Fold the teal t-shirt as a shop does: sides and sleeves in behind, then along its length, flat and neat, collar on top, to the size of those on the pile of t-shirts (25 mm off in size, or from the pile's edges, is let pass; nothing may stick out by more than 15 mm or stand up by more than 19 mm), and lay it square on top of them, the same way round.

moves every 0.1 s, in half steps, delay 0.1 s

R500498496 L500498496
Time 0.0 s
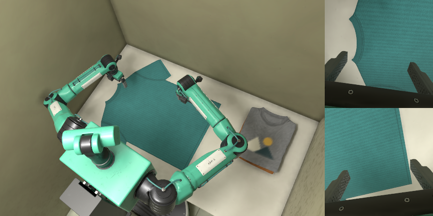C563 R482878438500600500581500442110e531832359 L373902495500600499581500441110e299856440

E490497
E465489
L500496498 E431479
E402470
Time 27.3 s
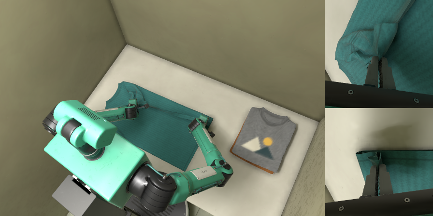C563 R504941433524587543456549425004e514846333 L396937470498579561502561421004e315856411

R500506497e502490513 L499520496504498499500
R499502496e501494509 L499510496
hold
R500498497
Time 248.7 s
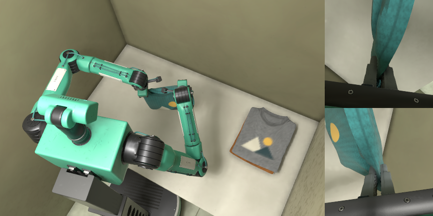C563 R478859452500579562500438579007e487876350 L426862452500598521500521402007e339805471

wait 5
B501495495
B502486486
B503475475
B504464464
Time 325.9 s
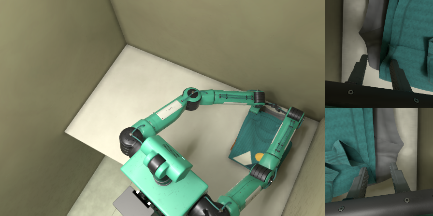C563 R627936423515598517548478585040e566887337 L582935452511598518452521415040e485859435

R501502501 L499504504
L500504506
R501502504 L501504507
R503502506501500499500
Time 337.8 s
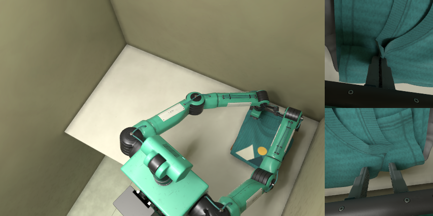C563 R622932406513599490550502587036e567890332 L578936437496600492450491414002e489861429

R496514499504500499500
R499512501
R497510500
R496508499
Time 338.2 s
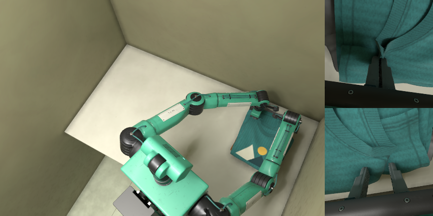C563 R622935405515599494550498587036e566893330 L578936437496600492450491414002e489861429

R499504499
hold
hold
hold
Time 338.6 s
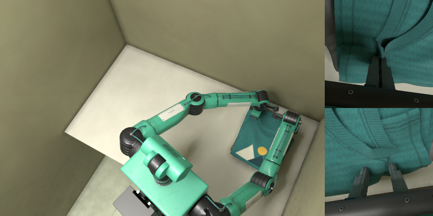C563 R622936405515599493550498587036e566894330 L578936437496600492450491414002e489861429

R500502503500500500490
R501502507500500500490
hold
hold
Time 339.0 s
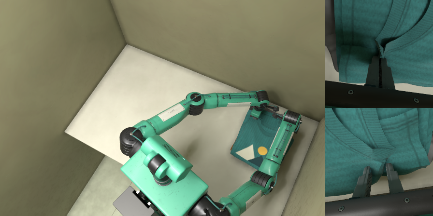C563 R622936406514599493550499587026e566893331 L578936437496600492450491414002e490861429

hold
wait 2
R500502503500500500490
R503502506500500500490
hold
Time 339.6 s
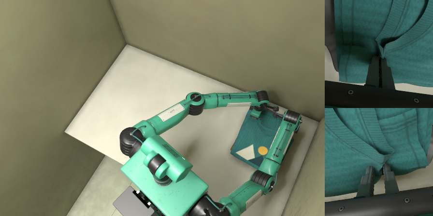C563 R622936406514599493550499587016e566892331 L578936437496600492450491414002e490861429

R499500504501500499503
hold
R497500500
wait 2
R500500503500500500490
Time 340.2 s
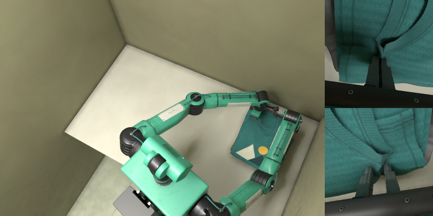C563 R623936407514599493550499587020e567892332 L578936437496600492450491414002e489861429

R500500506500500500490
hold
R499500501
R499500501
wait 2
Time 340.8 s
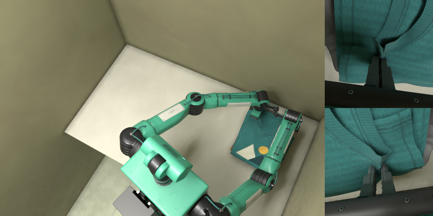C563 R623937407514599493550499587010e567891333 L578936437496600492450491414002e489861429

R499500501500500500503
hold
R497500500501500499497
hold
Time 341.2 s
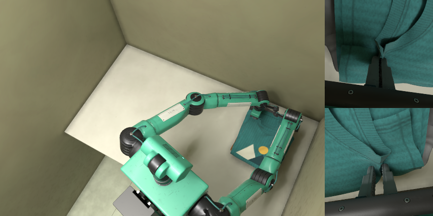C563 R623937407514599493550499587013e567890333 L578936437496600492450491414002e489861429

R497500500
hold
R500500503500500500495
R500500506499500501495
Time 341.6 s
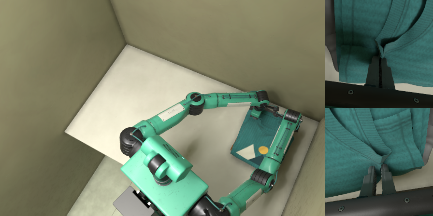C563 R623937407514599493550499587003e567891333 L578936437496600492450491414002e489861429

R500500506
hold
hold
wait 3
R499492501 L496492501
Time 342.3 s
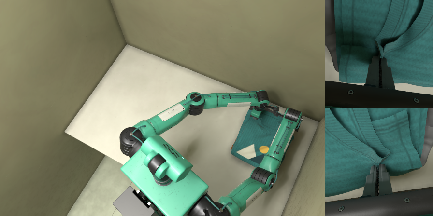C563 R623937408514599492550500587003e567889334 L578936437496600492450491414002e489861429

R497484503 L496486501501500499500
R497480503 L496484504
R497480503 L494482503503500497500e501486507
R497482506503500500500 L496482504506500497500e499486507
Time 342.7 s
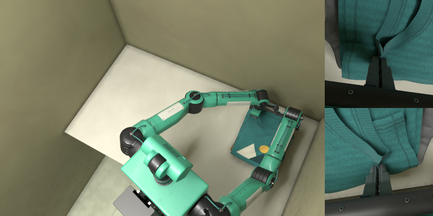C563 R623934409514599492550500587003e567889334 L578933438497600493450492414002e488860431

R498484510504500501500 L497484508506500497500
R500486514504500501500 L497488511506500497500
R500486517507498501500 L497488514507500496500
R497488517507498501500 L498490516507500496500
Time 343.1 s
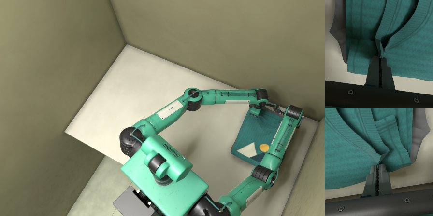C563 R624931412513599495550498587003e567887336 L578931440499600498450497413002e487857434

R498490516506500500500 L498492516507500496500
R498494516506500500500 L498494513507500496500
R497496514506500500500 L498496513506500494500
R498496513506500500500 L498496513504500496500
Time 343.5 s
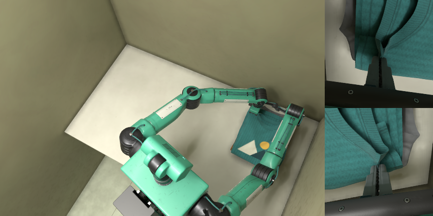C563 R624930415512599500549494587002e567885337 L578929444502600503450503413002e485856436

R498496513507500501500 L496498513506500497500
R498496513 L496498513506498497500
R498496513504498501500 L498498513506498497500
R498498513504498501500 L500498511506500497500
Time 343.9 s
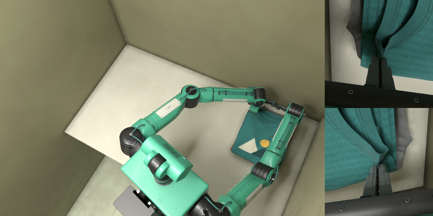C563 R624929419511599504549491587002e567884339 L578929447504600507451508413002e484856438

R498498510504500501500 L498498510
L497498506501500499500
R497496500501500499500 L499496501501500499500
hold
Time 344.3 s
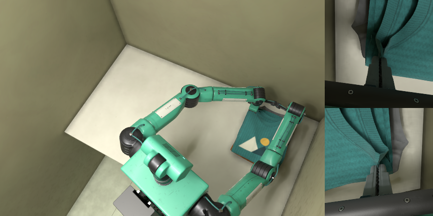C563 R624930420510599506549490587002e567883340 L578929449505599509451510413002e484856438

L496498499
hold
hold
hold
R501500501501500499500 L500498503501500499500
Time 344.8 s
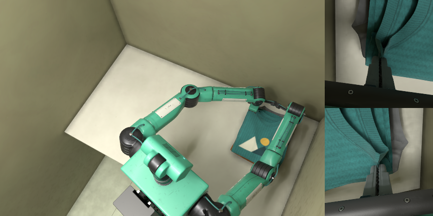C563 R624929420510599506549489587002e567883340 L578929449506599509451510414002e483856438

R503500503 L503500506
R504500504503500497500 L501502507504500499500
R504500504 L500502506
R503502503503500497500 L500502506503500497500
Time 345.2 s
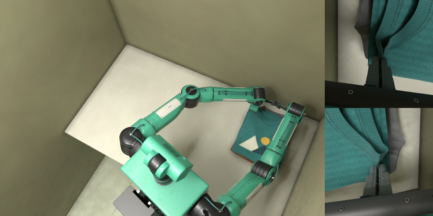C563 R625930421512599508549488586002e567883340 L579930450506599511451512414002e484856437

R503502503 L500504506503500497500
R503504503503500497500 L500504506
R503504503 L501504504503500497500
R503506503503500497500 L501504504
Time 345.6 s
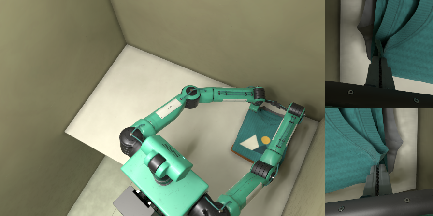C563 R627931422513599510548485586002e567883340 L580931451507599512451514414002e484857437

R501504504 L499504504504500499500
R500506503503500497500 L499504504504500499500
R501506501 L500506503
L499504501501500499500
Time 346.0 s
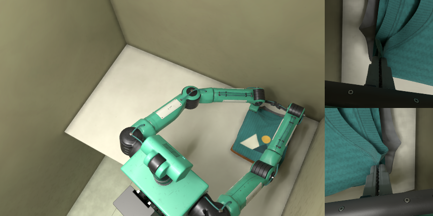C563 R628933423515598511548483586002e567883341 L580933452509599515451517414002e484857437

hold
hold
hold
R501496507503500497529 L501494507501500499530
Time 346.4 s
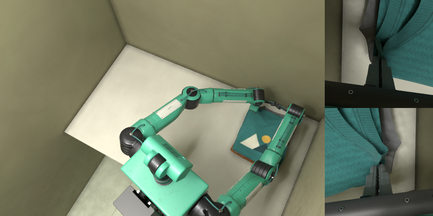C563 R628934423515598511548483586002e567883341 L580933452509598515451517414002e484858436

R506494514 L507494516504500499500
R507492516504500499500 L507494516506500497500
R507492510506498497500 L506492511
R504488504 L503488506503500497500
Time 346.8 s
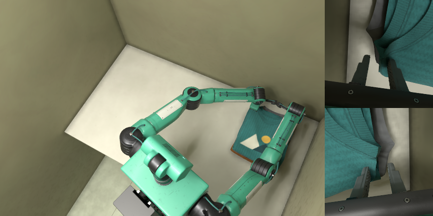C563 R629933427516598514548480586032e567880343 L582933456510598517452520415032e485857435

R501484501503500497500 L500484500504500496500
R499480501506500497500 L497480500506500497500
R497476500 L499478499504500499500
R494474497504500499500 L500478494e506486497
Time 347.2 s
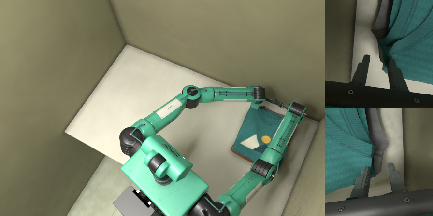C563 R630930427518597517547476585031e567881342 L583929456512597520452524416032e485856437

R493474496 L499478490503500497500
R489474491503500500500 L499474487
R487472493 L496476484
R492482494501500501500 L497484489
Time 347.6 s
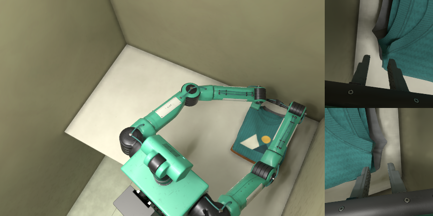C563 R629924427518596520547474585031e567883339 L583925454513597522452526416032e484853439

hold
hold
hold
R487496487e493512499 L490496484
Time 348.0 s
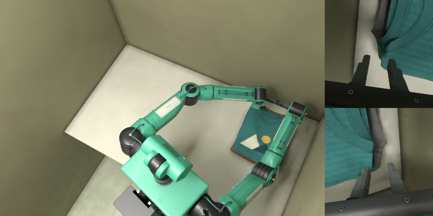C563 R628923426518596520547474584031e568884339 L583924453513597522452526416032e484852439

R479494476 L485492470501500499500
R475492466500500497500 L481490463
R473490462 L479490459
R472492460500500497500 L476492453
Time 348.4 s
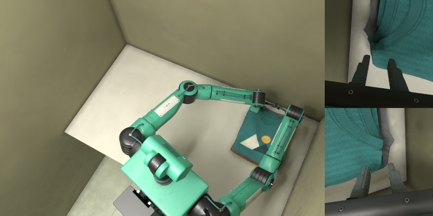C563 R624922421519596520547473584031e566890334 L580922447514596523452527416032e481852442

R471492459 L476492453503500500500e493494507
R471492462499500499500 L478492455e499492504
R473492462499498499500 L479490453
R478494466 L479492462
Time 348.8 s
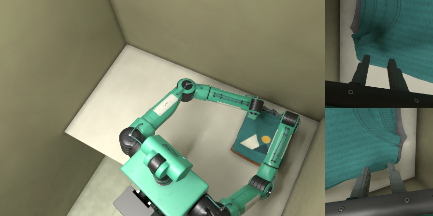C563 R618920412521596520546472584031e564898326 L576921437514596524452528417032e479850444

R479496473500500500500 L483494469
R487496484 L492496483
hold
R499498499499500499500
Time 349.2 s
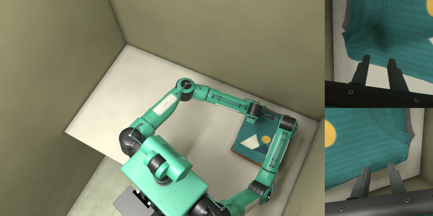C563 R615920407521596520546472584031e563902321 L573920431514596524452528417032e478850445

R497498500
L496498499
R500498503500500500468
R511500514499500496500
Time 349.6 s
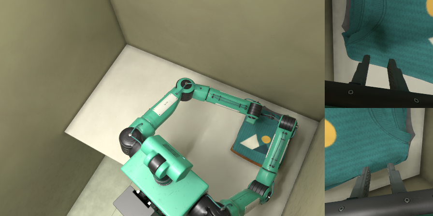C563 R615920407522596519546472585031e563902321 L573920431514596524452528416032e478850445

R524502527496500493500
R527506530494500491500
R525508529496500490500
R522508523497500491500
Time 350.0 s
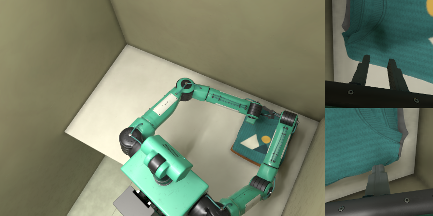C563 R621921413526595516544473586000e565898325 L573920432514596524452527416032e478850445

R518508519499500493500
R514512514497500494500
R513514513497500494500
R510518510
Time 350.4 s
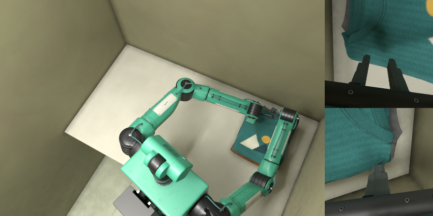C563 R625924417531594514543473586000e566894330 L573920431514596524452527416032e478850445

R507522507500500497500
R504520504500500497500
R503520503
R500518500499500499500
